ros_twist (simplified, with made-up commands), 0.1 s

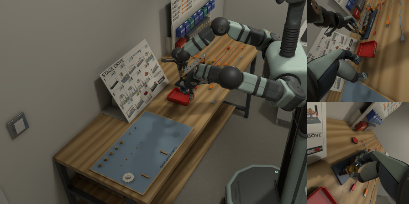R 542 -292 102, 0 -1 -100, -24 -97 1, 17, tips 13 23 104, 21 52 105, 5 53 105, -8 36 47. L 495 -21 137, 0 0 -100, -46 89 0, 36, tips 13 -15 104, 20 -63 105, 6 -64 105, -9 -34 56. Base. Camera 450 1387 1203, 12 -78 -62, -99 -11 -7

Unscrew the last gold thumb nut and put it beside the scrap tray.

right_twist: {linear: {x: -0.001, y: 0.006, z: 0.001}, angular: {x: -0.01, y: 0.01, z: 1.95}}
right_gripper: {position: 0.002}
right_thumb: {thumb_x: 0.000, thumb_y: 0.000, thumb_z: 0.000}
right_index: {index_x: 0.000, index_y: 0.000, index_z: 0.000}
right_middle: {middle_x: 0.000, middle_y: 0.000, middle_z: 0.000}
right_ring: {ring_x: 0.000, ring_y: 0.000, ring_z: 0.000}
left_twist: {linear: {x: 0.000, y: 0.000, z: 0.000}, angular: {x: 0.00, y: 0.00, z: 0.00}}
left_gripper: {position: 0.036}
left_thumb: {thumb_x: 0.000, thumb_y: 0.000, thumb_z: 0.000}
left_index: {index_x: 0.000, index_y: 0.000, index_z: 0.000}
left_middle: {middle_x: 0.000, middle_y: 0.000, middle_z: 0.000}
left_ring: {ring_x: 0.000, ring_y: 0.000, ring_z: 0.000}
cmd_vel: {linear: {x: 0.000, y: 0.000}, angular: {z: 0.00}}
